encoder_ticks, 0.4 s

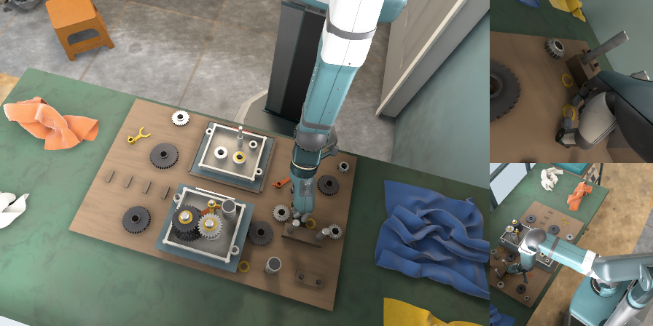R joints -14 66 103 -27 -15, 581 138 15, 6 -15 -99, 90 44 -1, 13, tips 17 27 107, 18 65 108, 6 43 74. Torso joints 781. Base. Camera 864 81 858, -38 -13 -92, -38 93 3
1886,2804,3222,1741,1878,13,17,27,107,18,65,108,6,43,74,781,0,0,2048

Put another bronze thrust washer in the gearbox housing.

1886,2807,3221,1744,1876,0,17,30,106,18,62,107,7,44,69,781,0,0,2048
